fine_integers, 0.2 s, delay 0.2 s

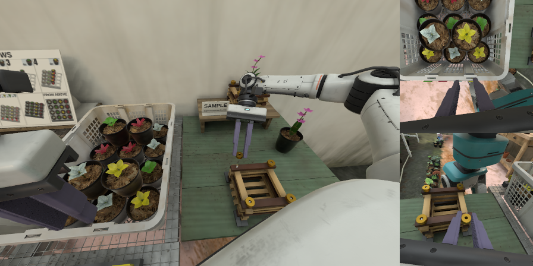R 339 -292 936, -59 49 -64, 64 77 0, 24. L 300 119 1049, 0 0 -100, -24 -97 -1, 35. Base. Camera 144 -38 1303, 65 -33 -68, -45 -89 0
33874,-29229,93595,-7845,-21563,-3678,2366,29966,11937,104888,-31130,3851,-23,3450,0,0,0

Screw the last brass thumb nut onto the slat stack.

32174,-27593,93242,-7899,-21561,-3689,0,29959,11936,104871,-31128,3856,-21,3450,-2,-2,2
